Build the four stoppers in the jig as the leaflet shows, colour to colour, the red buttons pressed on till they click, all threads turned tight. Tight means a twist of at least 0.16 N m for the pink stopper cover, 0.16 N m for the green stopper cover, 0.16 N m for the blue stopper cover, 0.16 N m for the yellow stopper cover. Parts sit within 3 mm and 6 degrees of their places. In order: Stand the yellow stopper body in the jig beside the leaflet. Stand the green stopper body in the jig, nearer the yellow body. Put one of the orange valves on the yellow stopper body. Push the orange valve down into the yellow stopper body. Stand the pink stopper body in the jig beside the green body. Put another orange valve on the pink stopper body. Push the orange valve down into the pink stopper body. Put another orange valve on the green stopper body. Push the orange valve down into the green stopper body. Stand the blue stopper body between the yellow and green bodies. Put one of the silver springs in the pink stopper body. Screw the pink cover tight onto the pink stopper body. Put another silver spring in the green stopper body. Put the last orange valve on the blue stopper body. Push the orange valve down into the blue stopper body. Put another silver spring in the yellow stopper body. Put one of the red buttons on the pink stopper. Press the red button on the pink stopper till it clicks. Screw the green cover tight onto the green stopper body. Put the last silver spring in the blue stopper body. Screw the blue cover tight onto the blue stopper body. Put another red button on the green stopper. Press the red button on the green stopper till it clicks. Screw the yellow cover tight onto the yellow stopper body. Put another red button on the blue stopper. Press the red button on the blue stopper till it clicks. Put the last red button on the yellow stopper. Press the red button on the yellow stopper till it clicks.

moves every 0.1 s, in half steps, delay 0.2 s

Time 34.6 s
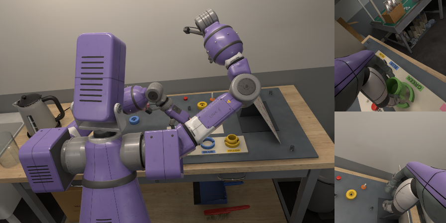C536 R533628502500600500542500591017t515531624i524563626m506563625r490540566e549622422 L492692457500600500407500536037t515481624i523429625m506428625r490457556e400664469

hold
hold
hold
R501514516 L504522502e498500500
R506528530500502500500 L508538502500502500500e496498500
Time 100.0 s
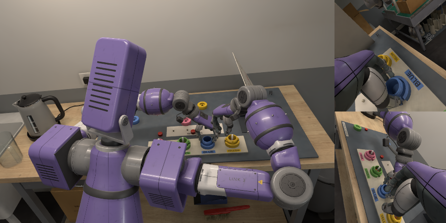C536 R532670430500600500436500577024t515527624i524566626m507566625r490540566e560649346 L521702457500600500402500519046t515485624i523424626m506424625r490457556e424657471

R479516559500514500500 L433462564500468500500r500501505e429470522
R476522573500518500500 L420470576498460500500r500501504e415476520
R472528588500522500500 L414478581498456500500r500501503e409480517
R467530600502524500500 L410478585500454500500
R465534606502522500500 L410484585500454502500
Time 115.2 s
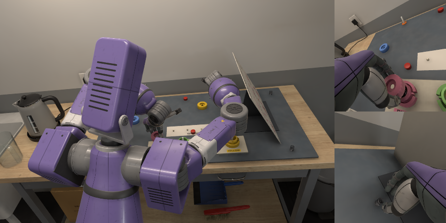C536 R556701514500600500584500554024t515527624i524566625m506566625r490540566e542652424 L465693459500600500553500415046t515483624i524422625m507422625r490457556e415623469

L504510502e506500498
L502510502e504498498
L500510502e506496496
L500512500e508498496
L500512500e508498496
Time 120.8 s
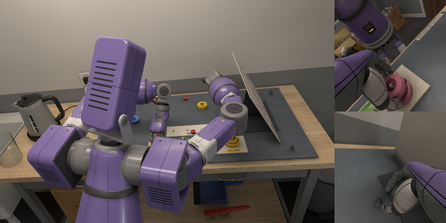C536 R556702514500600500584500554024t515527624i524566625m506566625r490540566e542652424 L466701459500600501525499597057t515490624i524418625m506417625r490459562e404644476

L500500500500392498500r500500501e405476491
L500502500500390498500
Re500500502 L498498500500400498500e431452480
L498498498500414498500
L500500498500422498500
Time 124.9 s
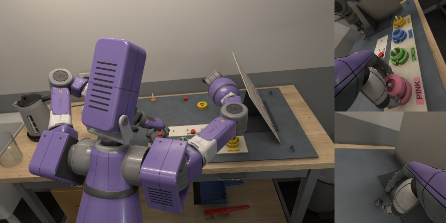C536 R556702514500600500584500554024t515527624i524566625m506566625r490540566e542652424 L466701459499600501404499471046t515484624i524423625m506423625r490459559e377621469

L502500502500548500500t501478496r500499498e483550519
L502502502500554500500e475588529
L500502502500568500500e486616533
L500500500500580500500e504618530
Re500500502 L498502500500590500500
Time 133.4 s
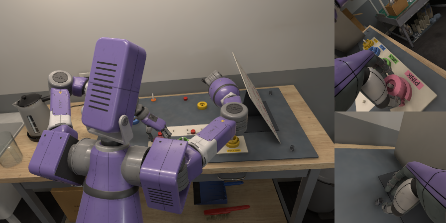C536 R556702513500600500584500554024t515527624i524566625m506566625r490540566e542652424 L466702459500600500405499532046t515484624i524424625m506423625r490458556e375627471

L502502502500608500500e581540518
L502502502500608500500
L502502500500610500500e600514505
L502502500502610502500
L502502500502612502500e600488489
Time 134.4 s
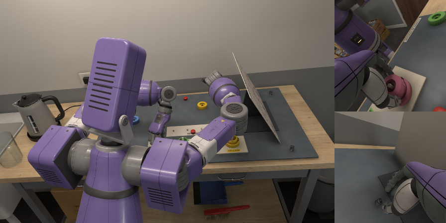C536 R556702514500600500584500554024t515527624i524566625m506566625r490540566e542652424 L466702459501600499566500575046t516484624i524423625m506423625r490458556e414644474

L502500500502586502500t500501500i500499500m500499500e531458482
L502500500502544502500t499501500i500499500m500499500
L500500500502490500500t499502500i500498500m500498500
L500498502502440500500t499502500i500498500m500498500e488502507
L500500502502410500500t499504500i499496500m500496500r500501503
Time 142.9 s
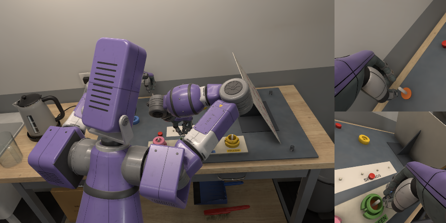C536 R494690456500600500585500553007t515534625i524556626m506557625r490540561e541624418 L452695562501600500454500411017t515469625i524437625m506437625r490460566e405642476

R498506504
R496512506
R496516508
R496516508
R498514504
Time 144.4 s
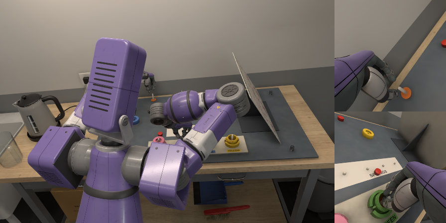C536 R493700458499600500585501553007t515534625i524556626m506557625r490540561e540630422 L452696562500600500454500411017t515469625i524437625m506437625r490460566e406642476

Rt500504499i500498500m500498500r500501499 L506510496
Rt500501500i500499500m500499500r500500499 L510518491
Rt500499500i500501500m500501500r500499500 L508528494
Rt500499500r500499501 L502532498t500497500i500503500m500502500
Rt500498500i500502500m500502500 L500528498t500494500i500505500m500505500
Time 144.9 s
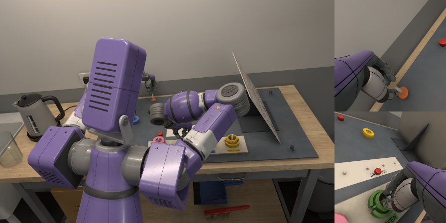C536 R493700458499600500585501553008t515534625i524556626m506557626r490541561e540630422 L453698561500600500454500411017t515469625i524437625m506437625r490460566e405642476

Rt500498500i500503500m500503500 L500518500i500505500
Rt500496500i500506500m500505500 Lt500495500i500505500m500505500
Rt500498499r500500502 Lt500495500i500505500m500505500
Ri500503499r500500503 Lt500495500i500506500m500505500
Rr500500503 Lt500495500i500505500m500505500
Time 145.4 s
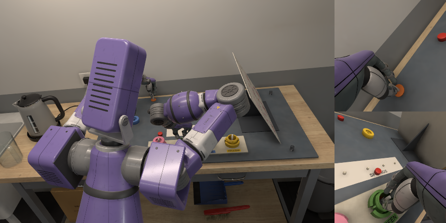C536 R493700458499600500585501553016t515530625i524562626m506562626r490540562e540630422 L454703561500600500454500411004t515463625i524444626m506443625r490460566e405645476

Rr500500502 Lt500495498i499502499m500502499
Rr500500502 Lr500500498
R500496500 L500498500r500500497
R500478500 L506482492r500500497
R506458500500498500500t500497500i500504500m500503499 L513462479500502500500r500500497
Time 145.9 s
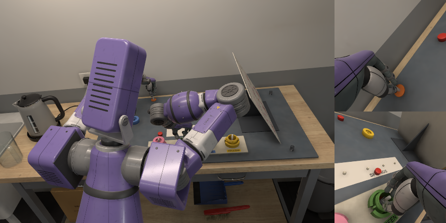C536 R493700458499600500585501553018t515530624i524563625m506563626r490540566e540630422 L454703561500600500454500411000t516460625i524447625m507445626r490460565e405645476

R530458498500486500500t500493500i500507500m500507499e532476452 L526460459e466454496
R560470499500474500500 L541468436500502500500e462452494
R588478495500464500500 L556474415500504500500e468450492
R604482491500458500500 L563478403500506500500
R607486478500454498500 L569482394498506500500e495456488
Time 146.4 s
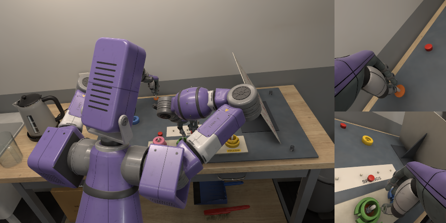C536 R502692458500600500577501564031t515524624i524570625m506570625r490540566e547626412 L460695550500600500452500412000t516460624i524447625m507445626r490460561e399635476

R606490466500452498500 L568486390498506500500m499503498r500499499e503464488
R600492451502452500500 L568488390e513464485
R593494435502452500500 L568488390498504500500e527462483
R584496424500452498500 L571488392498506498500m500501500e539464482
R578500418500454498500 L568494390498506500500e536490492
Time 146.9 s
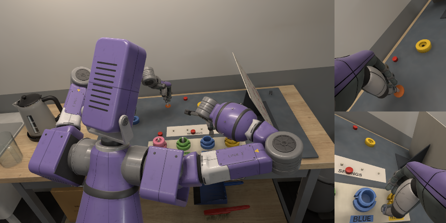C536 R530688449499600500543500590032t515523624i524570625m506570625r490540566e563641369 L479691522500600501448500415000t516460624i524447625m506446625r490459560e398623472

R568500418500460498500 L568494390500506500500e534512500
R556500427498466498500e462546418 L569496394500506500500
R543498444498474500500e469526444 L571496392498506500500
R532496458500482500500e478516469 L570494390498506500500
R517496479500490498500e489512483 L571496392500506500500
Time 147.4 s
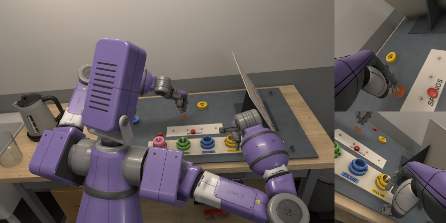C536 R548688429500600500507500600032t515523624i524570625m506570625r490540566e555661335 L497689492500600500443500418000t516460624i524447625m506445625r490459560e409620469

R504502492 L567506392e569524482
R500498500 L561502405500504498500e558548495
L552510419498504498500e552562499
L539514438498504500500e546554496
L528518459e530542496
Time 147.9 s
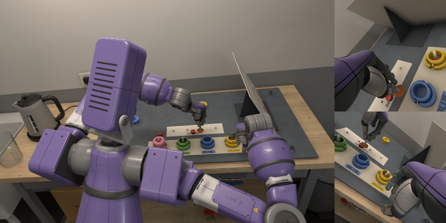C536 R551687425500600500501500600032t515523624i524570625m506570625r490540566e552664330 L515689464500600500440500420000t516460624i524447625m506445625r490459560e427622464

L513514479e516528499
hold
L500500500
hold
hold
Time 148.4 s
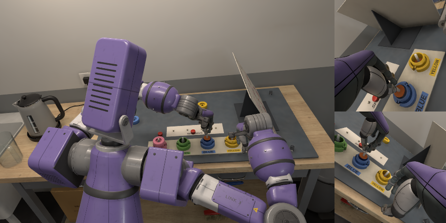C536 R551687425501600500501500600032t515523624i524570625m506570625r490540566e552664330 L520692456500600500439500421000t516460624i524447625m506445625r490459560e434632463

L500502500
L500504500e500514504
L500508500e498518506
L500512502e500516504
L500512500e500514504
L500512498e498518504
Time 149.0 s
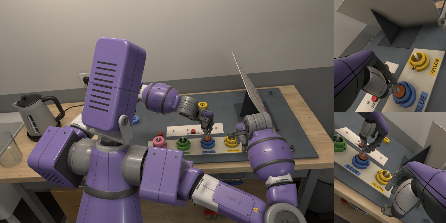C536 R551687425501600500501500600032t515523624i524570625m506570625r490540566e552663330 L520693456500600500439500421000t516460624i524447625m506445625r490459560e434634464

L500504500502500500500
hold
L500502500500500500500
hold
hold
Lt500500499i500499500m500499500r500500502
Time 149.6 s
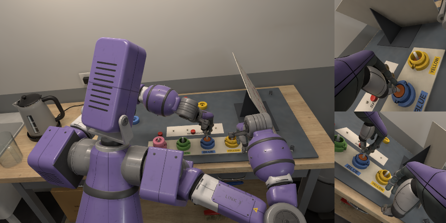C536 R551687425501600500501500600032t515523624i524570625m506570625r490540566e552663330 L520694456500600500439500421000t516460624i524447625m506445625r490459560e434637464

Lt499505500i500495500m500496500r500501504
Lt499508500i500493500m501494500r500501505
Li500493500m501494500
Li500496500r500500502
Lm500499500
hold
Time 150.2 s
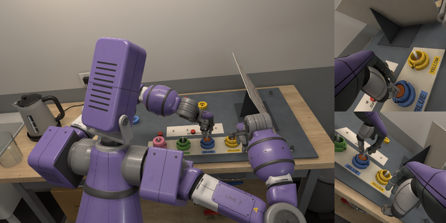C536 R551687425501600500501500600032t515523624i524570625m506570625r490540566e552663330 L520694456500600500439500421013t515467624i524439625m507439625r490460565e434637464

hold
L500480500e498504502
L502462502e498504502
L507468510e500502500
L511482515
L513496519
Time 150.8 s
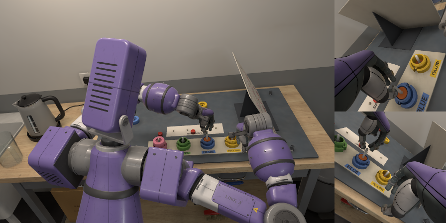C536 R551687425501600500501500600032t515523624i524570625m506570625r490540566e552664330 L520690457500600500439500421014t515468624i524439625m507439625r490460566e434637465

L515502519
L509506512
L502510504
L500512500
L500512500
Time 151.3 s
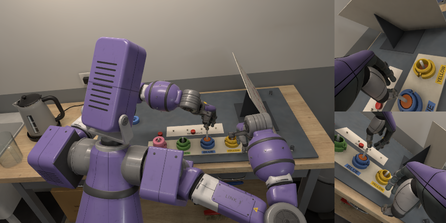C536 R551687425501600500501500600032t515523624i524570625m506570625r490540566e552663330 L524689461500600500439500421014t515468624i524439625m507439625r490460566e435638464

L500514498
L500518500
L500520498t500502501
L498518498t500505502
L498518498
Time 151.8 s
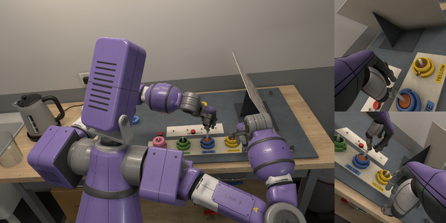C536 R551687425501600500501500600032t515523624i524570625m506570625r490540566e552663330 L524691461500600500439500421010t515464623i524439625m507439625r490460566e436640464

L498518498t499508502e502520502
L498520498t498508502e498526504
L498520498t498509502e502526502
L498518498t498509502
L498518498t498508502
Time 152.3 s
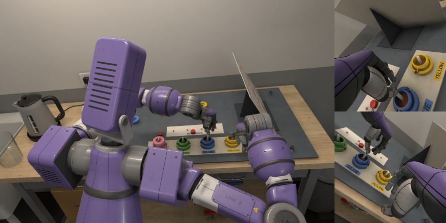C536 R551687425501600500501500600032t515523624i524570625m506570625r490540566e552663330 L524695460500600500439500421012t516465624i524439625m507439625r490460566e436643464

L498516500
hold
Lt499504501
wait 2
L498516500
L498518500
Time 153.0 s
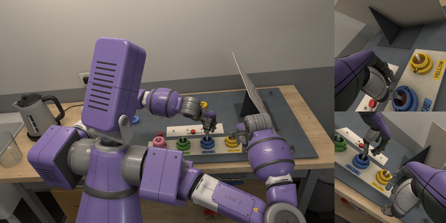C536 R551687425501600500501500600032t515523624i524570625m506570625r490540566e552663330 L524696460501600500439500421015t514468625i524439625m507439625r490460566e436645465

Lt500504501
Lt500504501
hold
Lt500503500
R502498502t500502500i500498500m500498500 L498514500t500506500i500497500m500497500
R506480504t500501500i499500500m501500500 L494496502t501513500i500492500m500492500
R514462505500504500500t500504500i499499500m500499500r500501498 L488474509t501515500i500492500m500492500
R534456506500510502500i500497500m500497500r500501500e513474517 L471460526t500509500
R555462511500518500500i500499500m500499500r500500499 L450460543t500499500e447476527
R577476518498526500500t500500501m500499500r500500501 L429468562500498500500t500496500
R595490523500532500500t500501500i500499500 L418474572t500496500
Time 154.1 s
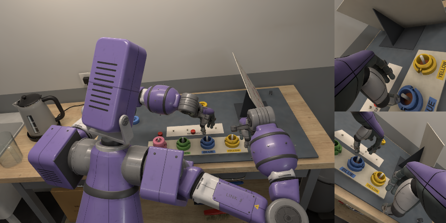C536 R555680426500600500505500600027t515527624i523568625m506569625r490541565e554660333 L520692463500600500439500421036t515481624i524430625m507430625r490460566e432644467

R603508523500534500500t500503499m500498500r500500498e514488529 L412488577
R605516523500534498500t500501499i500501500m500500501r500499500e514492531 L408488577500498502500
R605524523500534498500t500503500i499500500m500499500r500500499 L406488579500496502500
R605532523500534498500t500503500i500499500r500500498 L408490581e404500511
R599546521500534498500i500499500 L408494579500498500500e408502505
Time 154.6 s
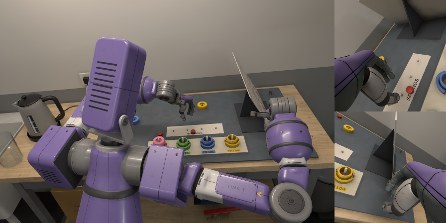C536 R580679431499600500533500595023t515529624i524567625m506567625r490540565e557655340 L498686482500600500440500420032t515477624i524430625m507430625r490460566e408641475

R591556519500532498500t500498500i501501500r500500502 L406496579e412504499
R571564514500524498500t500496500i500499500 L408496579500498500500e413504492
R551570511502516498500i500499500 L408500581
R528566507502508498500 L416510572500498502500
R512550501500504498500 L429510560500498502500
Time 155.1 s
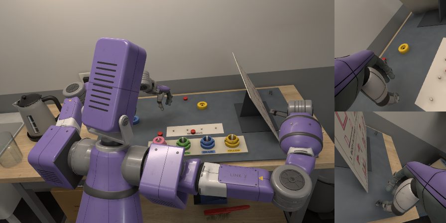C536 R603689436499600500556501583021t515530624i524567625m506567625r490540565e561651349 L475683501500600501441501419032t515477624i524430625m507430625r490460566e383642476

R504530500 L446516545
R502510500 L463520530500498500500
L483514515
L496506504
hold
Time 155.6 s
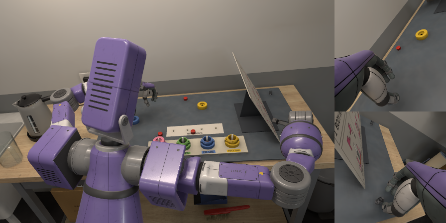C536 R609702438500600500561500579024t515528624i524566625m506567625r490540566e561651351 L455687518500600500443500418032t515477624i524430625m507430625r490460566e370646474

L500500500
R498502500
R494508504
R490516507
R492526504
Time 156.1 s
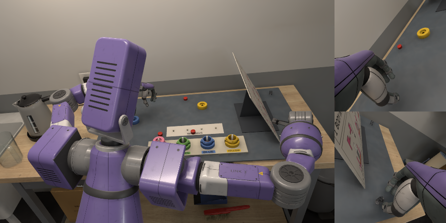C536 R609702438500600500561500579024t515528624i524566625m506567625r490540566e561651351 L455688519500600500443500418032t515477624i524430625m507430625r490460566e370647473

R496530502t500501500i500498500m500498500
R500524500t500503500i500496500m500496500
R502516500m500496500
Ri500496500m500496500
Rt500502500i500496500m500496500
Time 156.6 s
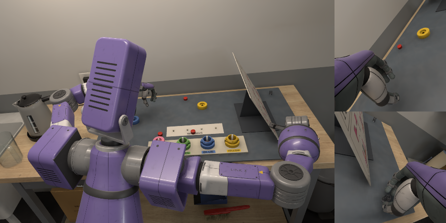C536 R607708438500600500561500579019t515529624i524563625m506564625r490540566e561652351 L455688519500600500443500418032t515477624i524430625m507430625r490460566e370647473

Rt500502500i500496500m500496500
Rt500503500i500496500m500496500
Ri500496500m500496500
Rt500503500i500495500m500495500
R498498498t500498500i500497500m500501500
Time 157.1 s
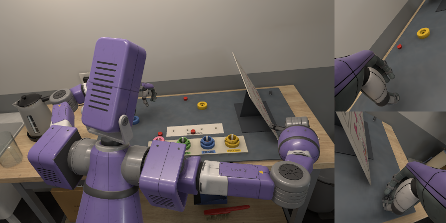C536 R607709438500600500561500579010t515532624i524558625m506558625r490540566e561652352 L455688519500600500443500418032t515477624i524430625m507430625r490460566e370647473

R486484495500502500500t500503499i500499499m500499499r500500499
R472472491500504500500t500505499r500500497
R447478483500508500500m500498499
R425490474500510500500i499499500r500500497
R400494473500508500500i499498500r500501498e479520449
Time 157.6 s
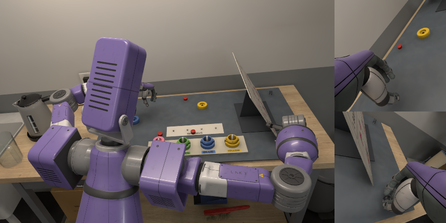C536 R603705437500600500563500578008t516533624i524556625m506557625r490540564e561652349 L455688519500600500443500418032t515477624i524430625m507430625r490460566e370647473

R389494480500506502500r500501498e484518461
R380484502e493508486 Le500494500
R381476526
R388468550500496500500
R401464565
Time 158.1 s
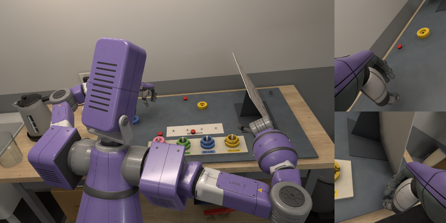C536 R574702433500600501568499574008t516533624i524556625m506557625r490541561e557656338 L455688518500600500443500418032t515477624i524430625m507430625r490460566e370646473

R420462570498494502500
R438464569498490502500
R459470556500490502500
R472476541500492500500
R487484521
